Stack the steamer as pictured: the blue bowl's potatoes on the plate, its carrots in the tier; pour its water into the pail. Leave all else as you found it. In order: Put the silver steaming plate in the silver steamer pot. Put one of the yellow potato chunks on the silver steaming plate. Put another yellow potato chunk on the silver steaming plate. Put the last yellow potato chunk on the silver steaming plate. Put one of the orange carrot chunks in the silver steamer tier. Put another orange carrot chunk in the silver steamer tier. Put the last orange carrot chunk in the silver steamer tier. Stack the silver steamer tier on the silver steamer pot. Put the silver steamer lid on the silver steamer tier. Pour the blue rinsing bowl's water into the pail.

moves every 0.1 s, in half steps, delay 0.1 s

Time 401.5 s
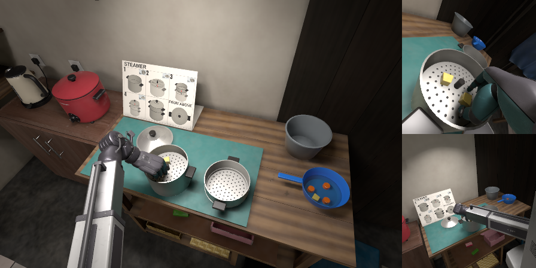C550 R448697365505600499598495482017t515521622i515573623m507534583r491531577l482532568e421648342

R504482501m500501502l500501502
R506454499499498502500
R525436496500492503500
R556430490502484504500
R584444486503478507500
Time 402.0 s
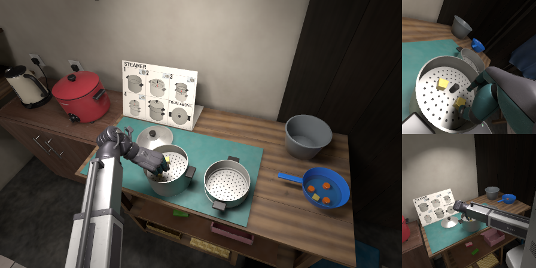C550 R450689365504600499599496485018t515521622i515574623m506536586r491532578l482532570e424641341

R603462482503476507500
R610480482503476507500
R611492481503474507500
R611498481504474505500
R614502480504476505500
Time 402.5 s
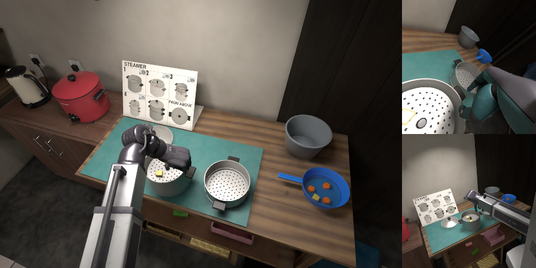C550 R476679360497600502600503507018t515521622i515574623m506536587r491532578l482532570e449631329

R616506481503476507500
R616508481504474508500
R613512482505474506500
R613514482504476505500
R613516482503476507500
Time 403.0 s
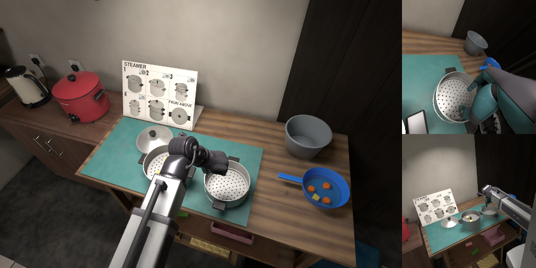C550 R506681355489599503595509531018t515521622i515574623m506536587r491532578l482532570e478632319

R611516481504474508500
R611518481505476506500
R611520481504476505500
R613520482503476507500
R613520482503476507500
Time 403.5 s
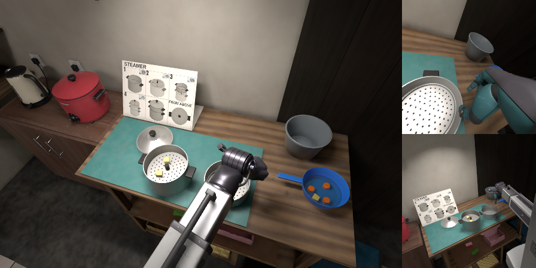C550 R536685350482598503584514553018t515521622i515574623m506536587r491532578l482532570e509635311

R613522482504474508500
R609524481504476508500
R611522481503476507500
R609522481504476505500
R608524483504476505500
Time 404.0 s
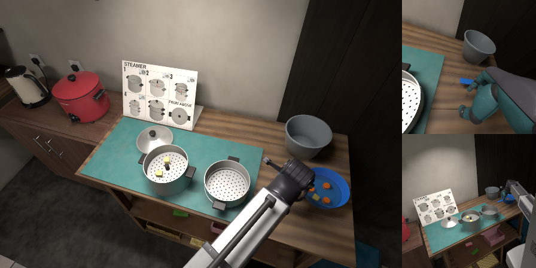C550 R566691346474597500568518571018t515521622i515574623m506536587r491532578l482532570e544639307

R608526483503476507500
R605524483503476507500
R598524483503478507500
R577518488504484505500
R550512491503488502500
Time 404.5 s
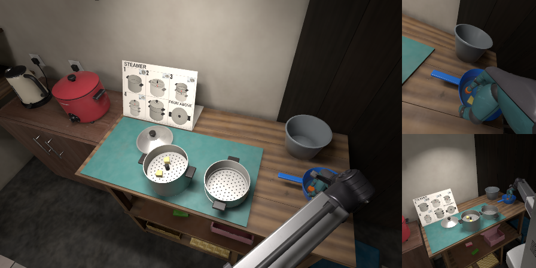C550 R594698341468595496548519585018t515521622i515574623m506536587r491532578l482532570e578645304

R528506495
R511502498500498500500
hold
hold
hold
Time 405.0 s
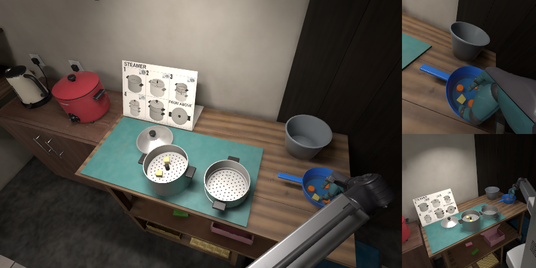C550 R601699340467594496543519588018t515521622i515574623m506536587r491532578l482532570e587647303

hold
hold
R497500500
hold
hold
